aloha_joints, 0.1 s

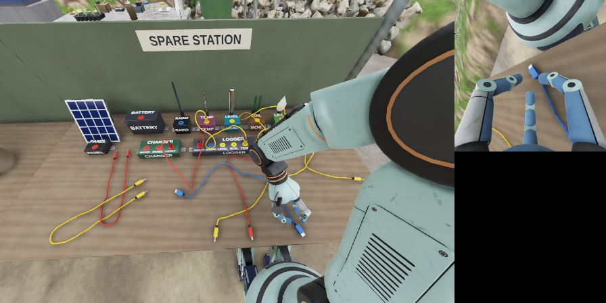R joints -15 9 133 -19 72 -8, 161 -22 56, -58 -43 -69, 55 42 -72, 32, tips 0 -24 147, 21 12 147, -21 12 146. Torso joints 141. Base. Head -3 54. Camera 58 206 581, 58 -3 -81, -5 -100 0
[-0.254, 0.166, 2.324, -0.328, 1.251, -0.136, 0.23, 0.000, -0.024, 0.147, 0.021, 0.012, 0.147, -0.021, 0.012, 0.146, 0.141, 0.000, 0.000, 0.000, -0.050, 0.949]

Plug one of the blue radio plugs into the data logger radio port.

[-0.250, 0.183, 2.332, -0.339, 1.223, -0.125, 0.22, 0.000, -0.024, 0.147, 0.022, 0.013, 0.147, -0.020, 0.012, 0.146, 0.141, 0.000, 0.000, 0.000, -0.052, 0.947]
